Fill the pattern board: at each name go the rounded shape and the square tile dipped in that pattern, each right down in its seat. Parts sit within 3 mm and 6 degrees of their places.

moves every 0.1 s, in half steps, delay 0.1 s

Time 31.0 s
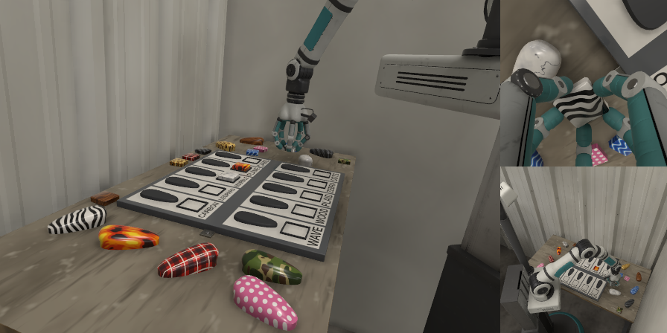C517 R542565524500600501409499541045t500469647i528491647m517525647r483525646l471490647e577418473

R532498370498496499500
R530498369497494501500
R530500369
R529500377500496500500
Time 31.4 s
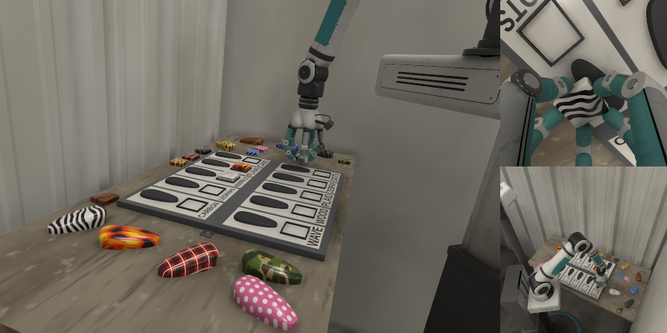C517 R547565499500600500408500538045t500469647i528491647m517525647r482525647l471490647e575410465

R526498390500496500500
R522502409498496499500
R517514432
R512518457m499494498r501495498l506502497
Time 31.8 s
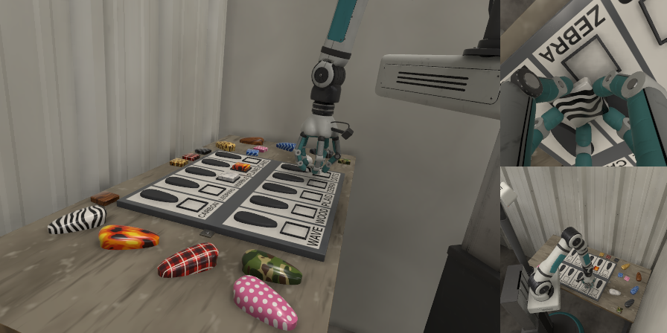C517 R552566475500600501407500536045t500469647i528491647m517525647r482525647l471490647e572405456

R507518478499498502500
R504512491
R502506497
hold
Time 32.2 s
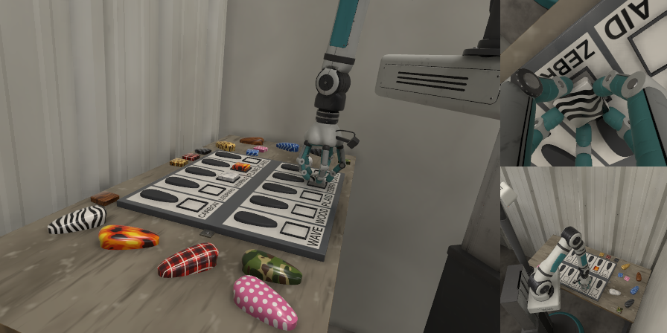C517 R554570469500600500406500535045t500469647i528491647m518525647r482524647l471490646e569407456

hold
hold
R503502499
R503506499500498500500
R501508498
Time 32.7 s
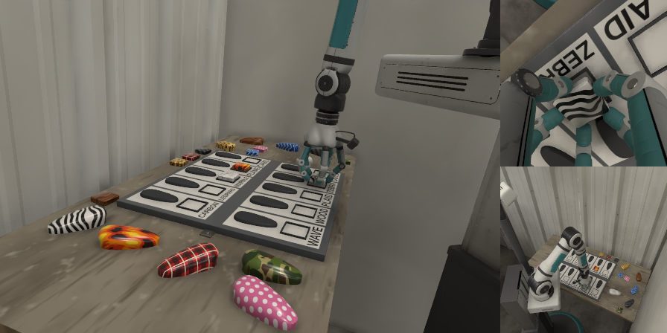C517 R554570469500600500406500534045t500469647i528491647m518525647r482524647l471490646e569408456

R501508498
hold
R503500499
hold
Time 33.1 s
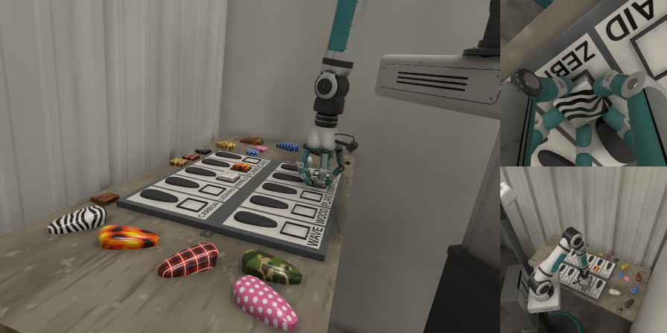C517 R553572469500600500406500534045t500469647i528491647m517524647r482524646l471490646e568409457

hold
R503502499t500503499i497500499m500497499r500498500l503501499
Rt500501500i499500500m499500500r500499500l500500501
Rt500499500i501500500m500501500r500501500l499500500
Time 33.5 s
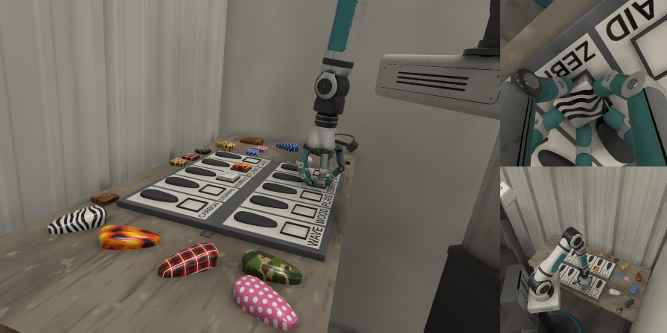C517 R553572469500600500406500534045t500468647i528491647m518524647r482524646l471490646e568409457

R503500499m501501500r499501500
R503498499t500499499i502500500m501501500l499500499
R503496499i502499500m502502500r498502500
R504486498t500495500i506498500m504505500r496505500l495498500
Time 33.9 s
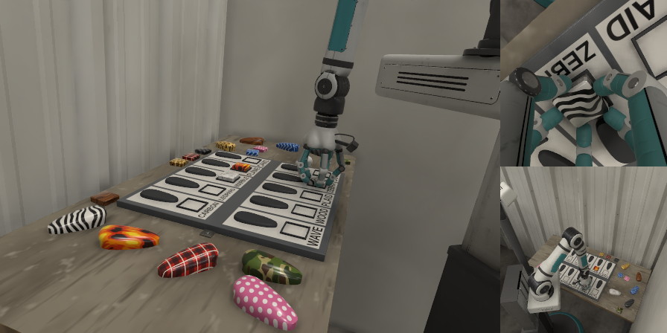C517 R554572469500600500406500534048t500466647i529490647m518526647r482526646l470490646e568409457

R504474501t500494500i507498500m504506500r496506500l494498500
R509464511t500495500r497504500
R517462528500502500500t500498499m502502500
R530470549500506500500r499501500
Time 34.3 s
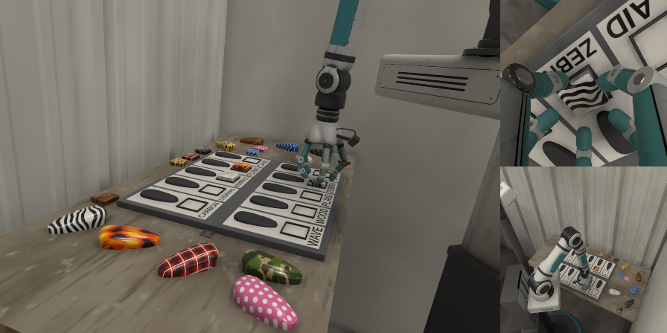C517 R554567470500600500406500534060t500461647i535488647m522531647r478530646l465488646e571405456

R539482567500508500500t500501500
R552492588500510500500
R558496604500512500500
R564498610501512498500
